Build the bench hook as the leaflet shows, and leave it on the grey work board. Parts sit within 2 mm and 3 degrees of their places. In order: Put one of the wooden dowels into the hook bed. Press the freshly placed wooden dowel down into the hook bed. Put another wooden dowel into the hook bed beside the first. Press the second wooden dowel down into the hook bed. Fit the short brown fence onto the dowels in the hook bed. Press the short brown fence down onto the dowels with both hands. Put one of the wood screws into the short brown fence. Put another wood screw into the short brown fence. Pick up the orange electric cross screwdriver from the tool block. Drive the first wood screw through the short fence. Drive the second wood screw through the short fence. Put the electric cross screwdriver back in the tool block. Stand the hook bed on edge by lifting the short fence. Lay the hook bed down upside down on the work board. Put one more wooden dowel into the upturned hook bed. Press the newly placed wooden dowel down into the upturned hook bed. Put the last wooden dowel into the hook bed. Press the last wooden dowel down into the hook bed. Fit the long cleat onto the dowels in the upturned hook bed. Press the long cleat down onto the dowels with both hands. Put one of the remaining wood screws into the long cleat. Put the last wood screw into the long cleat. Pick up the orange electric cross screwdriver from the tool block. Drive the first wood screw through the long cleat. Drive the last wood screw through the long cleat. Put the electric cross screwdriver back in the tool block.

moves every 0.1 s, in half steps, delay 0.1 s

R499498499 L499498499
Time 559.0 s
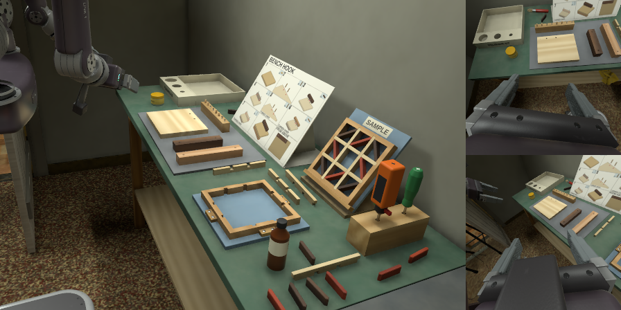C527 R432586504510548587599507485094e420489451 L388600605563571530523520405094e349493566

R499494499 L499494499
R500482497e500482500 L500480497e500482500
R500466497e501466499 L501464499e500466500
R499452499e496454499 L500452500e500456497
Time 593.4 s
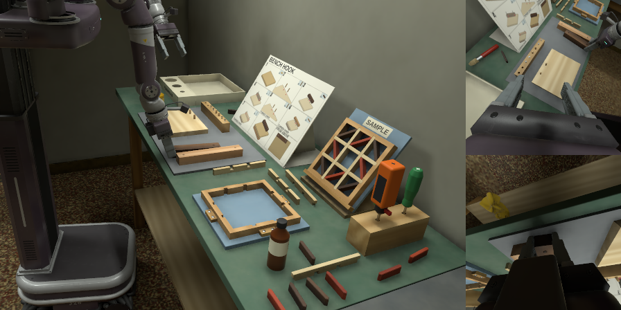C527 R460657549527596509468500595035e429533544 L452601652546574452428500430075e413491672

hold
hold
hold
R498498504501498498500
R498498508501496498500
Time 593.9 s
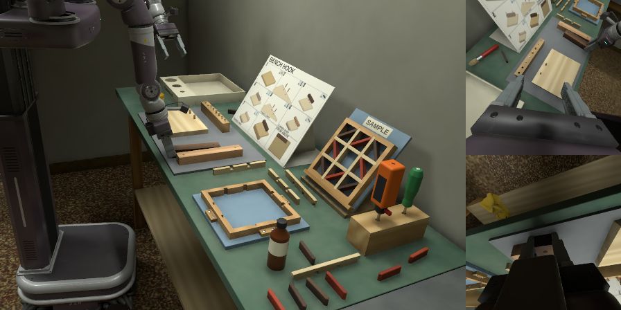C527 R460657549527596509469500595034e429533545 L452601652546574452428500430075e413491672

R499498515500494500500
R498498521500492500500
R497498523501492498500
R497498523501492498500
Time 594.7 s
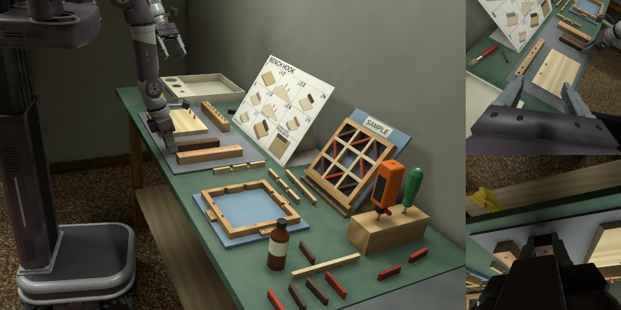C527 R459657557526596511460500592049e429533549 L452601652546574452428500430075e413491672

hold
R500498500
R510498503502498496500
R524498510503498495500
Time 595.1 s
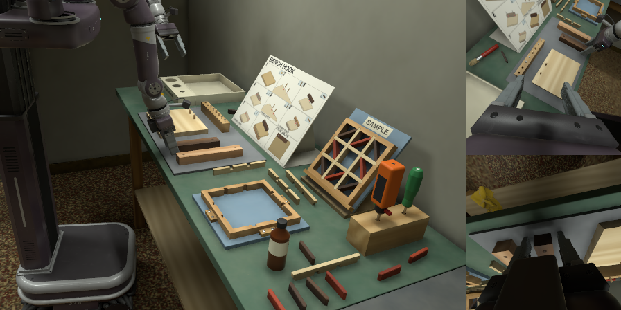C527 R460657557526596511460500592055e429533549 L452601652546574452428500430075e413491672

R544496520504500491500
R558494527506500487500
R564494528508500484500
R563494527507500486500
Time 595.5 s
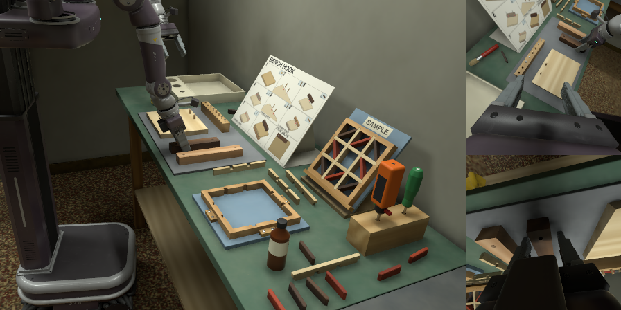C527 R471656562533593515460500591055e432535551 L452601652546574452428500430075e413491672

R547496522505500489500
R531496513504500491500
R514496507
hold
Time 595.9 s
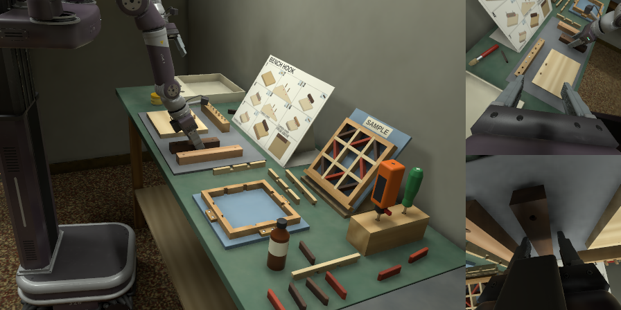C527 R481656566540590518460500592055e434538552 L452601652546574452428500430075e413491672

hold
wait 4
R498498499500500500460
R498498499500500500460
R498498499500500500460
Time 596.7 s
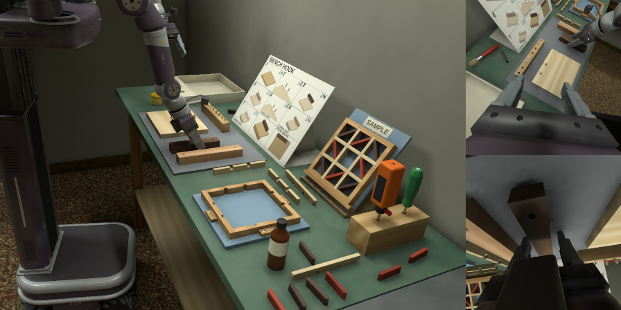C527 R481656566540590518460500591051e434538552 L452601652546574452428500430075e413491672

R498500499500500500490
R498500499498500499490
R498500499498500499490
hold
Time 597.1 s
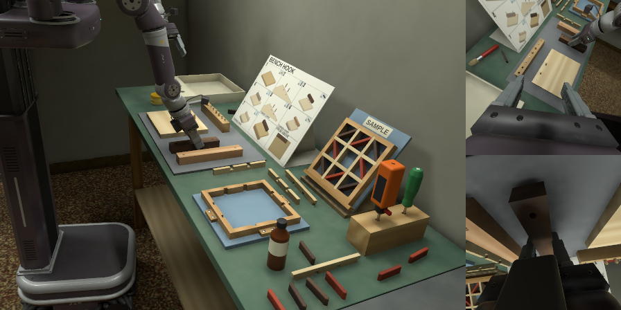C527 R481656566541590518460500591034e434538553 L452601652546574452428500430075e413491672

hold
hold
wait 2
R498486499
R498468499
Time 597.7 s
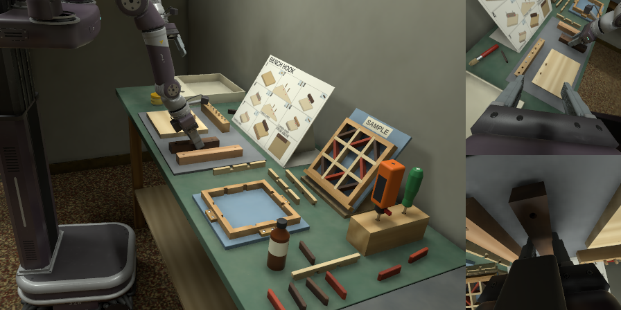C527 R480655566541590518460500591034e434538553 L452601652546574452428500430075e413491672

R499446502500498500500
R495436506502494501500
R491444518502486501500
R489460530500478500500
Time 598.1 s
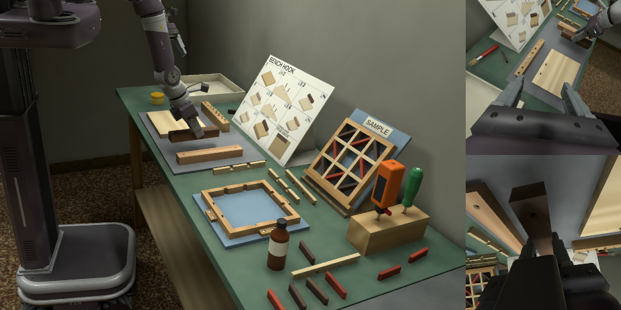C527 R480644567540590519457500590034e433528553 L452601652546574452428500430075e413491672

R487474543501470498500
R485482548503466499500e503488513
R485484548502464501500
R483484547500464500500
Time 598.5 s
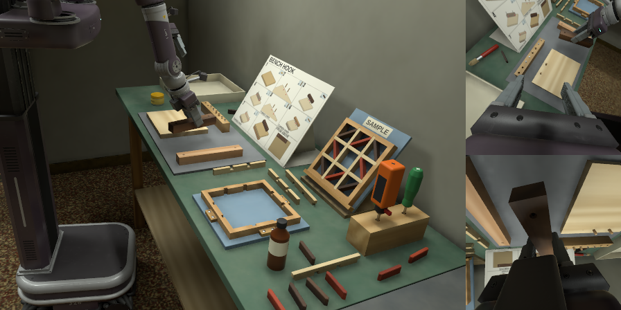C527 R478639576535589528437500578034e433522555 L452601652546574452428500430075e413491672

R482484549501464498500
R482486549503462499500
R481492546502464501500
R481496546500464500500
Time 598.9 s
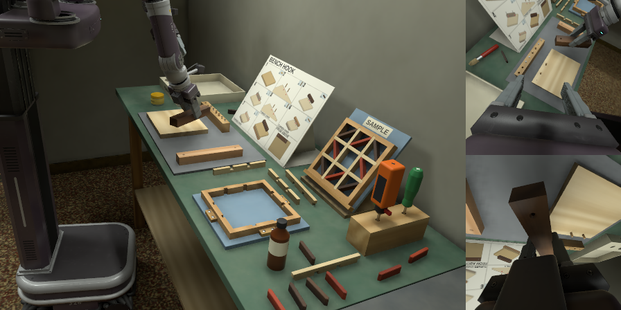C527 R474636587526589537418500558034e436519559 L452601652546574452428500430075e413491672

R482500549500464500500
R482502549500464500500
R481504546502464501500
R481504546502464501500
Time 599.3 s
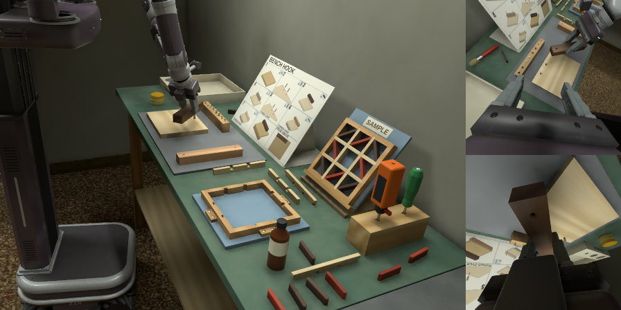C527 R470637598515589542406500533034e439519565 L452601652546574452428500430075e413491672

R479504546500466500500
R482502545500466500500
R484502546502464501500
R482502545502464501500
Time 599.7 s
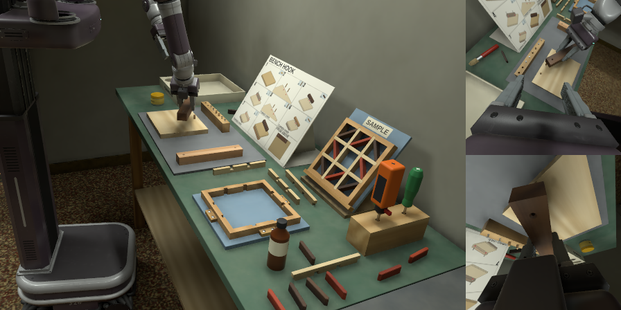C527 R467638609502589545400500506034e442521571 L452601652546574452428500430075e413491672

R482502545500466500500
R482502545501466498500
R480502544501464498500
R482504540500466500500
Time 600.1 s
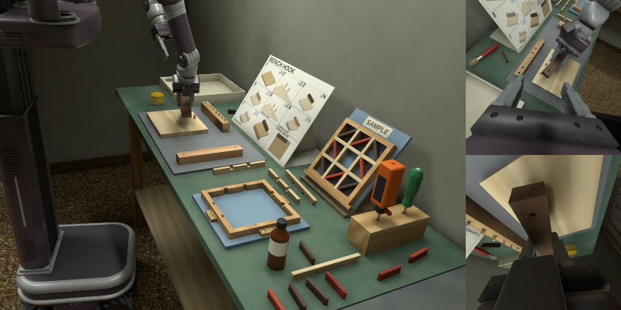C527 R463639619490589544402500479034e444524579 L452601652546574452428500430075e413491672

R486510533500472500500
R490514524502480501500
R494514513502490501500
R496512503501496498500
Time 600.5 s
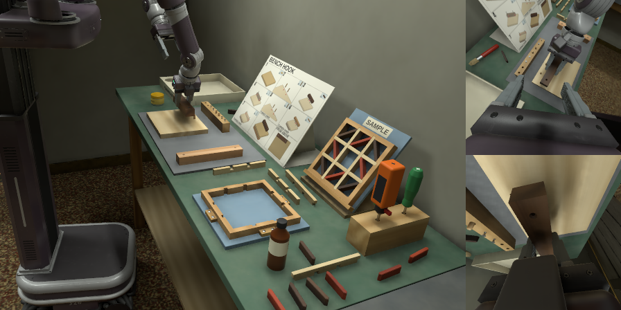C527 R460642626481589541408499460034e444528584 L452601652546574452428500430075e413491672

hold
R498498499500500500500
hold
hold
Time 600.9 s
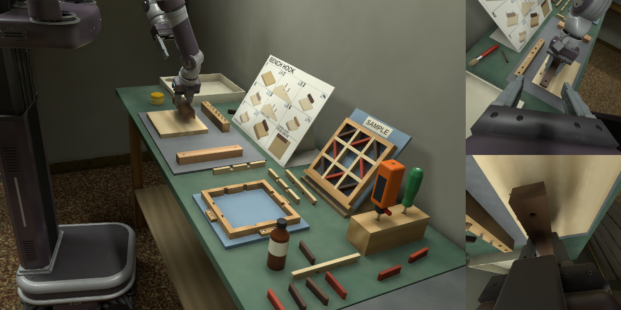C527 R460644627481589541409499459034e444530585 L452601652546574452428500430075e413491672

R499498497
hold
hold
R498498495
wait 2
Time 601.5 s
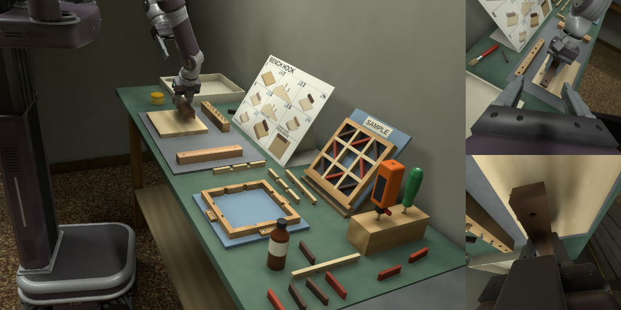C527 R460644626481589541409499459034e444530585 L452601652546574452428500430075e413491672

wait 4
R504498500
R512498504
R521498508
R528500512
